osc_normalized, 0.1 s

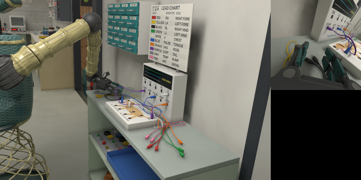R 755 -3 826, 64 -70 -32, -74 -67 0, 54. Base. Camera 55 -1498 1328, 47 84 -29, 88 -48 4

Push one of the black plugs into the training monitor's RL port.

[0.007, -0.002, -0.020, 0.000, 0.000, 0.000, 0.04, 0.000, 0.000, 0.000]
